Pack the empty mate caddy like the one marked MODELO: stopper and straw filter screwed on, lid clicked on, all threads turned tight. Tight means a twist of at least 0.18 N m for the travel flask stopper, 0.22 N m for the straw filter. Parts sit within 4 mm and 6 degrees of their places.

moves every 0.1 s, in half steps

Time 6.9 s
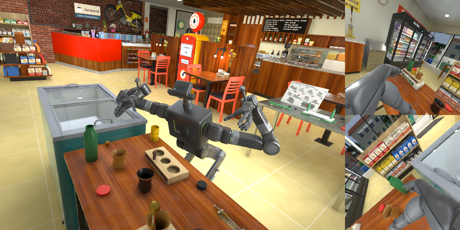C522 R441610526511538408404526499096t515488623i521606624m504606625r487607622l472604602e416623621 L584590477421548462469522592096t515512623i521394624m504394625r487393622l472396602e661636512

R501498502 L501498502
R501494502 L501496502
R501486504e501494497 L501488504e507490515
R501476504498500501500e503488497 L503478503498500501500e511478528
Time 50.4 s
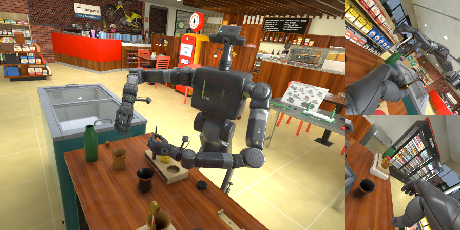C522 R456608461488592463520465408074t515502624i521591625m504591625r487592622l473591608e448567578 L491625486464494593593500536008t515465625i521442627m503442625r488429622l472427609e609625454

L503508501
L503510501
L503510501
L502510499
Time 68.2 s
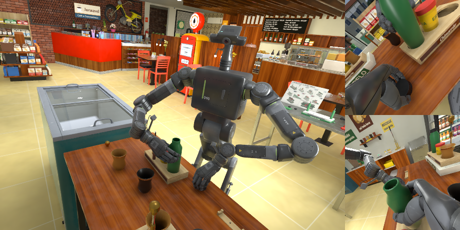C522 R518636469581551529535499406058t516512625i521584625m503586625r488585622l472581609e463607554 L554667451500600500593500536041t515482624i522426625m503425626r487433622l473431610e649596433

L501478502
L499458498502500499500
L499436496507496496500
L499416492513490489500e492452473
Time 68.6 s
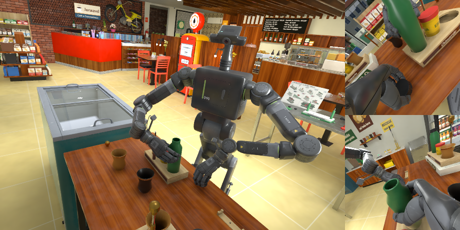C522 R518636469581551529535499406058t516512625i521584625m503586625r488585622l472581609e463607554 L554659450502600502593498537041t515482624i522426625m503425626r487433622l473431610e649592432

Rt500536491r500495499 L498402486522484485500e483440468
L496394482527482481500e479438467
L498392482529482478500e478442471
L495390485527480479500e469444474
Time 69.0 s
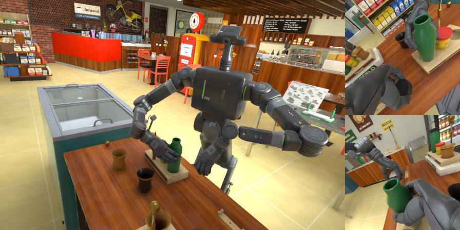C522 R518636469581551529535499406058t516512625i521584625m503586625r488585621l472581609e463607554 L555637447513597521586478546041t515482624i522426625m503425626r487433622l473431610e645580425

L486390488525480479500
L468400498517482480500
L440414511505482482500
L419432522491484484500
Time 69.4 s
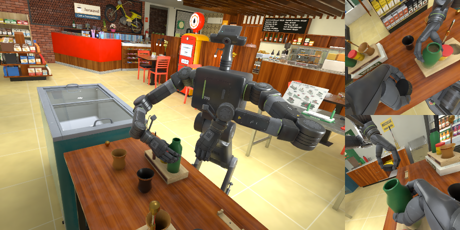C522 R518636469581551530535499406058t516512625i521584625m503586625r488585621l472581609e463607554 L548616447522591535575461554041t515482624i522426625m503425626r487433622l473431610e631571420

L405446532479486488500
L403452539472488490500e347454507
L405452543468486491500e349444521
L408452546467484494500e355426538
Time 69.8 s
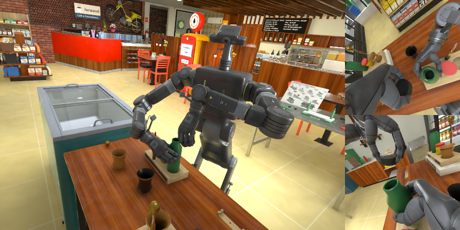C522 R518636469581551530535499406059t516512625i521584625m503586625r488585621l472581609e463607554 L528606454527594520565467568041t515482624i522426625m503425626r487433622l473431610e599561421

L411452549465484494500e359400559
L434466548468480504500e397408558
L471496549474472523500e441450540
L507528542484470535500e478480517
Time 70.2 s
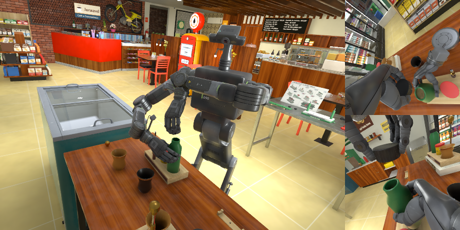C522 R518636469581551529535498406059t516512625i521584625m503587625r488585621l472581609e463607554 L513600464522598502553487584041t515482624i522426625m503425626r487433622l473431610e577544432

L529546533493472538500e498504501
L530548522497480530500e501522496
L519542513499490517500e499524496
L506526506
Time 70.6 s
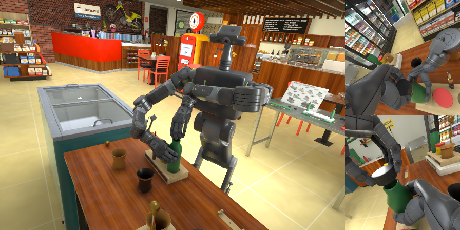C522 R518636469581551529535499406059t516512625i521584625m503587625r488585621l472581609e463607554 L517610469500600500542500591041t515482624i522426625m503425626r487433622l473431610e576547432

L501510502
hold
L504498501
hold
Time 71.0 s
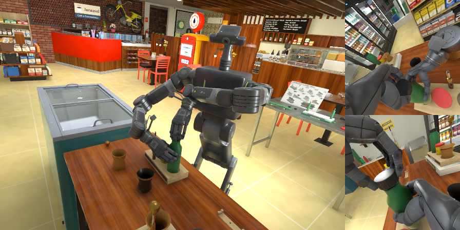C522 R518636469581551529535499406059t516512625i521584625m503587625r488585621l472581609e463607554 L517612469500600500542500591041t515482624i522426625m503425626r487433622l473431610e576548432

L503500501
L501506502499500503500
L499510503
L501514502
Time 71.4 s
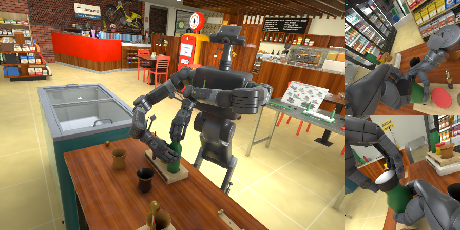C522 R518636469581551529535499406059t516512625i521584625m503587625r488585621l472581609e463607554 L517613469499600499542501591041t515482624i522426625m503425626r487433622l473431610e576549432

L502514499
L504514499
L504508501
Li498523494m501515496
